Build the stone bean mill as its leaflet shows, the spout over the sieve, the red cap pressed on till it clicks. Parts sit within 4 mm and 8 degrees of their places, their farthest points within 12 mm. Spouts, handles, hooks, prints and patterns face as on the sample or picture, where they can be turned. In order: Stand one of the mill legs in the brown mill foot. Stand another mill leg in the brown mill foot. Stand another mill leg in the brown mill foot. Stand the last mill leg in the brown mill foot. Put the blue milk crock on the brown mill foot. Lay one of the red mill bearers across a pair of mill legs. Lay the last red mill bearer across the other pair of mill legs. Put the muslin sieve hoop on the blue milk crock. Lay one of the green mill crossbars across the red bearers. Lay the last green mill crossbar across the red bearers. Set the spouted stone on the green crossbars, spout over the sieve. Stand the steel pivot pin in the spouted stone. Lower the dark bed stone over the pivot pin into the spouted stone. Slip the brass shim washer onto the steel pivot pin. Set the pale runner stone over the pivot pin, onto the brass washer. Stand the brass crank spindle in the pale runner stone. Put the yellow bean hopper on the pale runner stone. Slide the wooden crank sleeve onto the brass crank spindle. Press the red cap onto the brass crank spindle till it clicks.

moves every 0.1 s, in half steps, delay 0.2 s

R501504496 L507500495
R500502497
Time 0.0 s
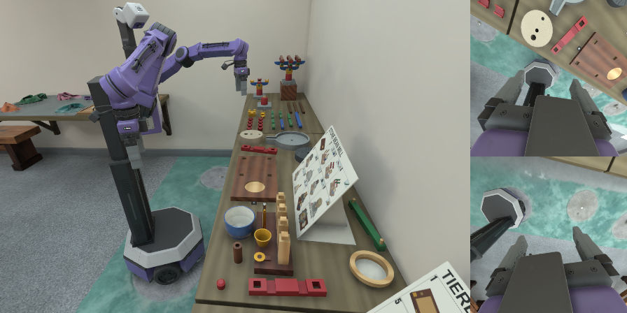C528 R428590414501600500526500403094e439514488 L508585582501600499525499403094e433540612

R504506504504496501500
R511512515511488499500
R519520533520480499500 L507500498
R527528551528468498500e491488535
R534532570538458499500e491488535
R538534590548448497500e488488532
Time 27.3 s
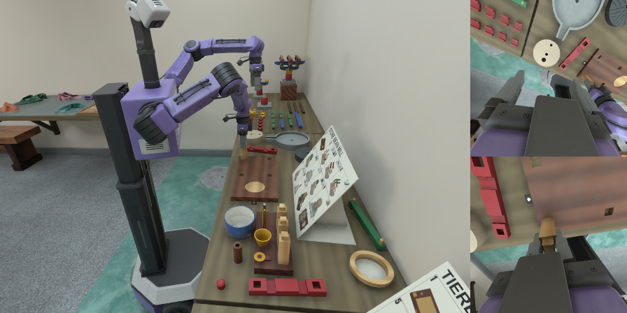C528 R508642536500600501489501401030e492544465 L528584601500600501515501401094e443533615

R501536496
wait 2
R500520497
R499508499500500500500
R499506499
hold
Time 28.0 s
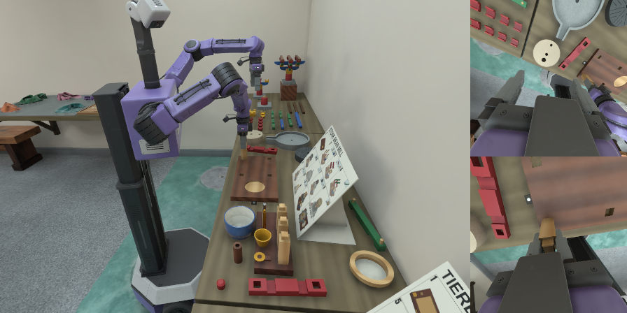C528 R508643536500600500489500401029e492544466 L528584601500600501515501401094e443533615

hold
R499506499500500500516
hold
hold
hold
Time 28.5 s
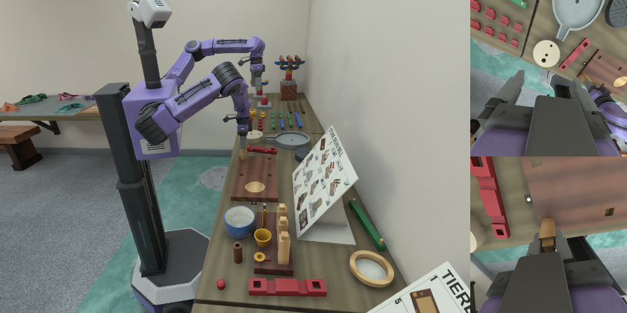C528 R508643536500600501489501401034e491543465 L529584601499600501515501401094e443533615

R497500500
R496490499
R496478499
R497456500
R499438499e498486485
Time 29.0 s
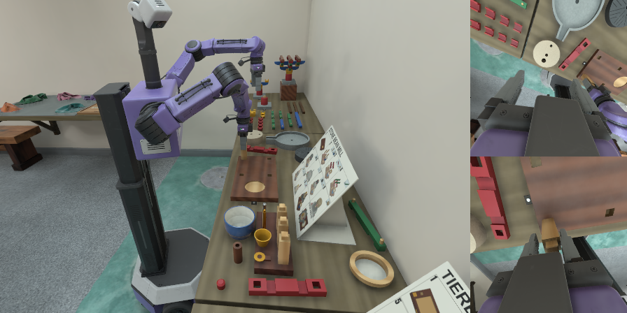C528 R509643536500600500489500401045e491544465 L529584601499600501515501401094e443533615

R498422493e496478475
R502416480e495474463
R507418450e497468441
R515424417e497466414
R521436387e497470393
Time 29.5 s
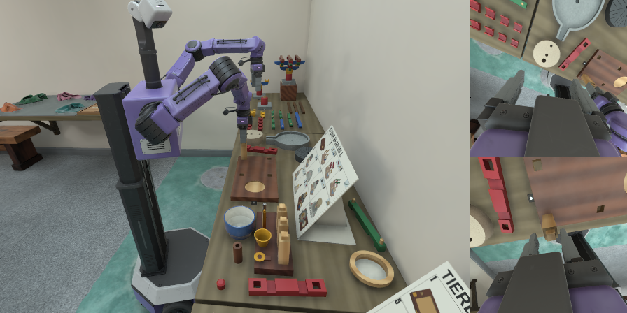C528 R509632536500600501489501401045e489538462 L529584601499600501515501401094e443533615

R525448367e493478379
R527460355e490488373
R527468353e487498370
R527476350e482506374
R527480350497500500500e479512377
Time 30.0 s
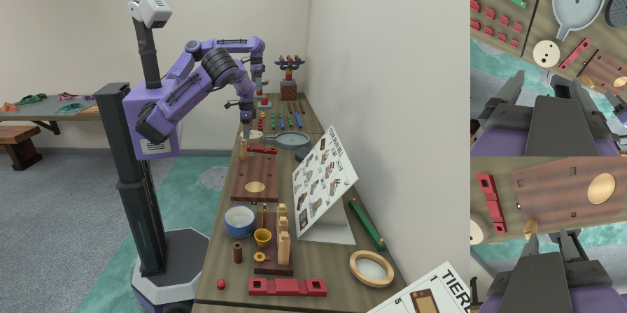C528 R513619516500600501489501401045e487530441 L529585601499600501515501401094e443533615

R528484348e472520381
R528486348e468526386
R530490347e464534390
R530492347e460540395
R530494347e459544402
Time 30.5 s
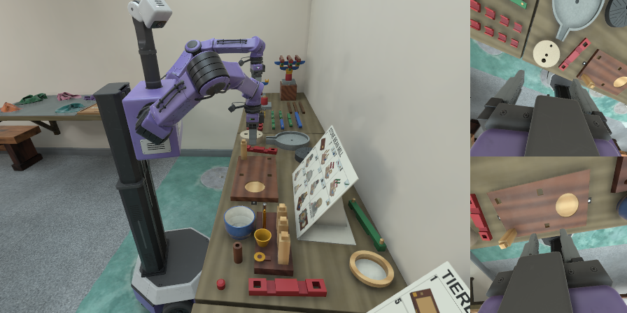C528 R519615488500600501489501401045e480531416 L529584601499600500515501401094e443533615

R530498347e458550409
R528500345e457554416
R528502345e458558424
R528506345
R528508345
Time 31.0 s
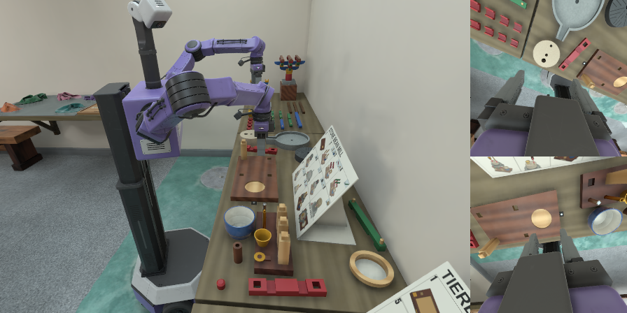C528 R525613460500600501489501401045e470539395 L529584601499600501515501401094e443533615

R528512345
R527516347e471560461
R527524347
R526534351
R521546369
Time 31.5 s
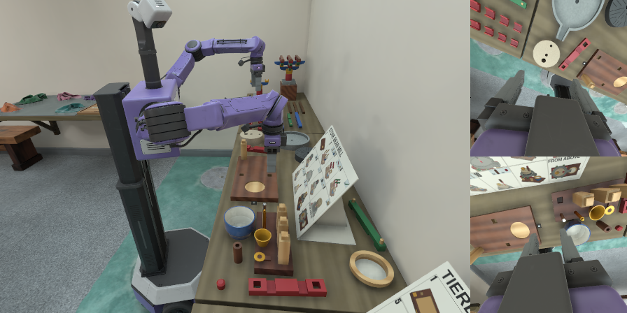C528 R531614431500600501489501401045e459552381 L529584601499600501515501401094e443533615

R515556393
R507556429
R500552457
R496536480
R494524492
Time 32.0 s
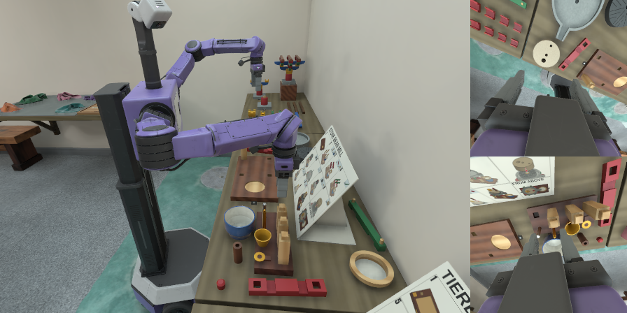C528 R535622408500600501489501401045e455563376 L529584601499600501515501401094e443533615

R494512497
hold
hold
hold
hold
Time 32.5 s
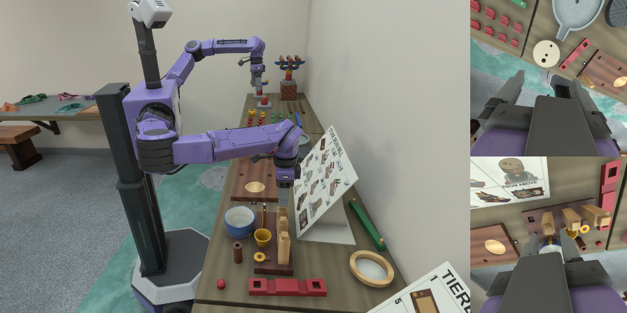C528 R536627406500600500489500401045e454565376 L529584601499600501515501401094e443533615

hold
hold
R492498500
hold
hold
R493500499
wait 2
R494510497
R494520497
R494534497
R496544499
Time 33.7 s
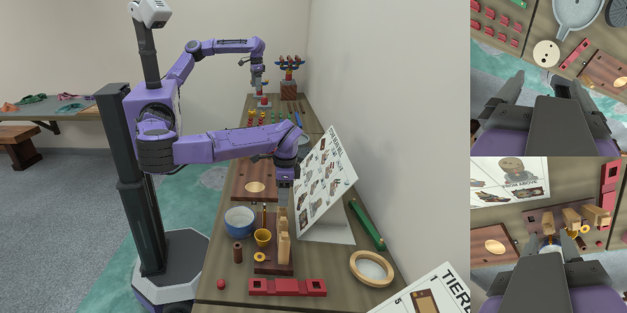C528 R536627406500600500489500401045e454565376 L529584601499600501515501401094e443533615

R494552497
R494552500
R493548499
R494540500
R494530497
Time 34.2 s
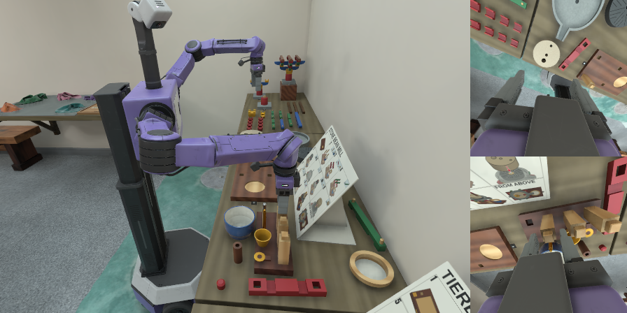C528 R536635406500600500489500401045e455565376 L529584601499600501515501401094e443533615

R494520500e525492511
hold
R494504500
hold
R493500499500500500460
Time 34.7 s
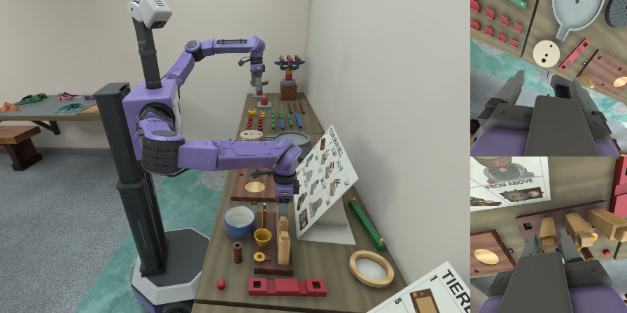C528 R536641406500600500489500401045e457566376 L529584601499600501515501401094e443533615

R494500497500500500460
R494500497500500500471
hold
R494498500
R494490500
R494478500
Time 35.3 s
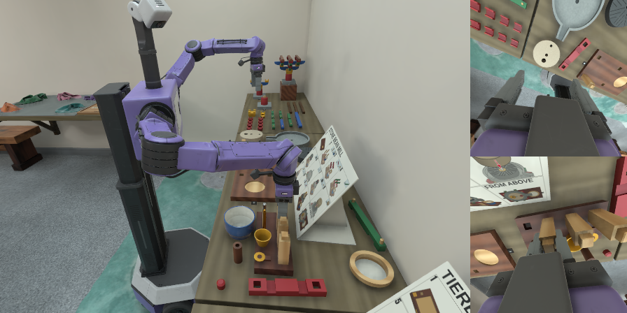C528 R536641406500600500489500401029e456567376 L529584601499600501515501401094e443533615

R495462503
R493446510
R495436533
R496432561
R498436595
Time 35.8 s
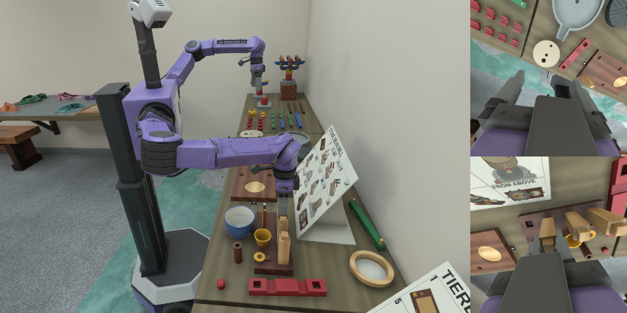C528 R536636407500600500489500401029e456566376 L529584601499600501515501401094e443533615

R500444620e567418554
R499456639e576416568
R501466646e581424578
R500474650e584432586
R501478651e583440593
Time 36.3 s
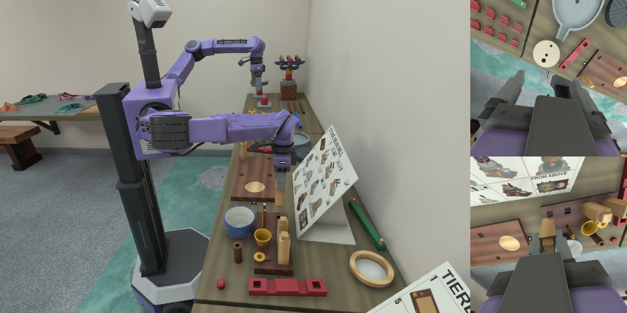C528 R537625426500600499489499401029e462555381 L529584601499600501515501401094e443533615

R501482651e582446600
R501486651e581454607
R501488651e579464613
R502492654e575472618
R502494654e571482622
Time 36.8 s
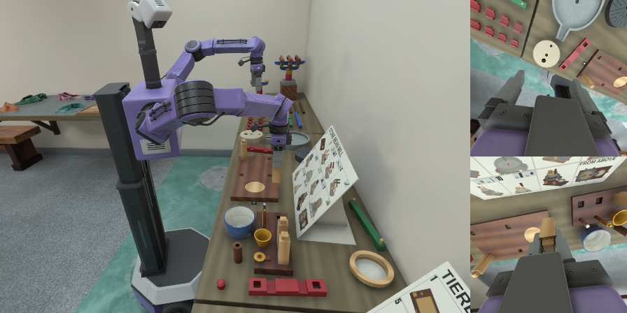C528 R538621454500600499489499401029e475543396 L529584601499600501515501401094e443533615

R502498654e565490628
R503500653e561500630
R503502653e556508633
R503506653e550518636
R503508653e545526639
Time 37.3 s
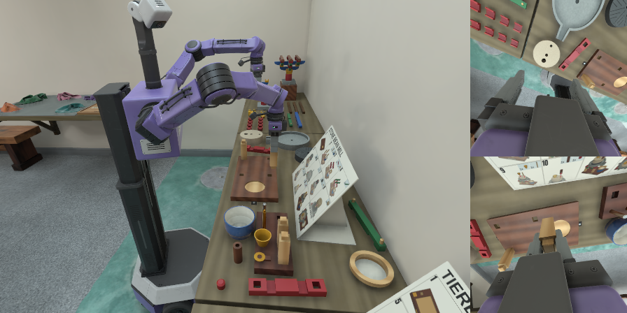C528 R539620482499600499489499401029e486537418 L529585601499600501515501401094e443533615

R503514653e539538639
R503518653e532546641
R503526650501500499500e526560642
R502534644
R503546623
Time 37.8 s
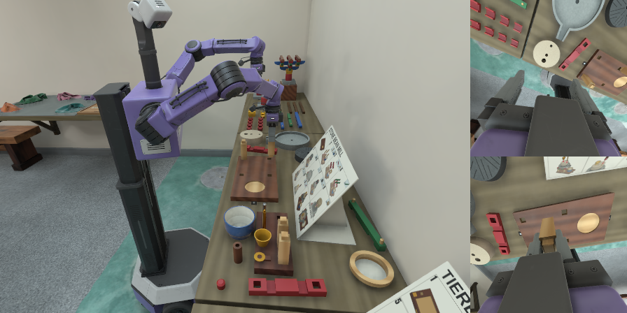C528 R540622511499600499489499401029e493540442 L529584601499600501515501401094e443533615

R501556598
R499556561
R498550533
R499536513
R499522501
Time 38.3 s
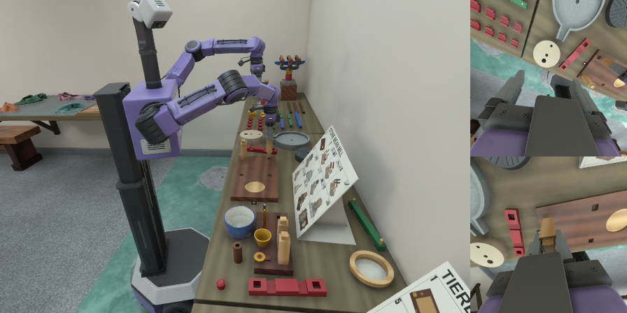C528 R541631532499600499489499401029e495549463 L529585602499600501515501401094e443533615

R499512499500500500500
hold
hold
hold
hold
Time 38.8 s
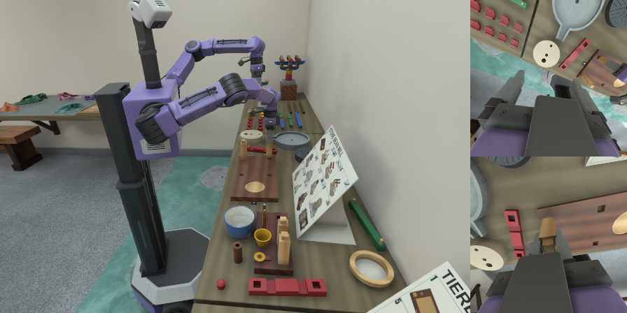C528 R541635533499600499489499401029e495552465 L529585601499600501515501401094e443533615

hold
R497502497
hold
R498502496
hold
R497500497
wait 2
R497508500
R497516500
R497524500501500499500
R496526499
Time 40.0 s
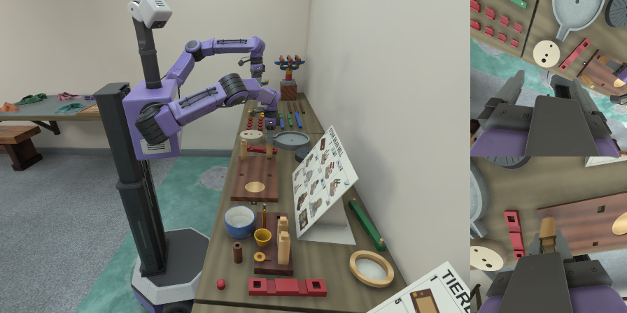C528 R541635533499600499489499401029e495553465 L529585601499600501515501401094e443533615

R494528500
R496528499
R496530499e509540511
R497536497
R500540497
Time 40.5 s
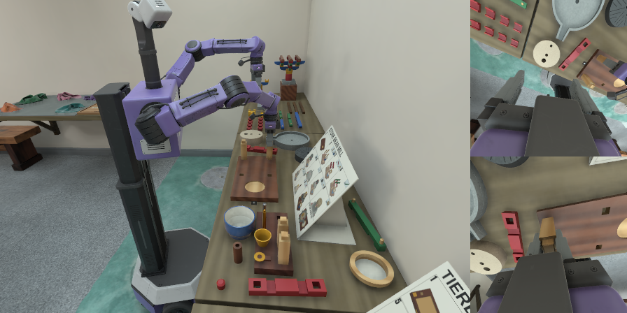C528 R541640533500600500489500401029e496554466 L529584601499600501515501401094e443533615

R501540496
R501536496
R501538496
hold
R500536497
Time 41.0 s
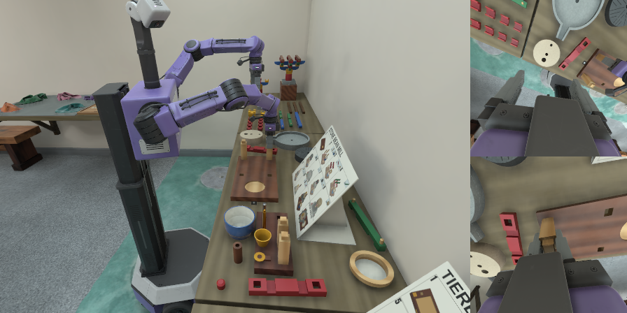C528 R541642533500600500489500401029e497557466 L528584601500600501515501401094e443533615

R500522497
R497506497
R497504497
hold
hold
hold
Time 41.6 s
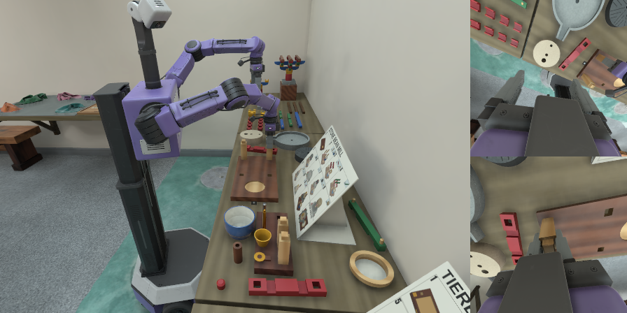C528 R541642533500600500489500401029e496556466 L529585601499600501515501401094e443533615

hold
hold
R497504497497500500516
hold
hold
R496500499500500500500
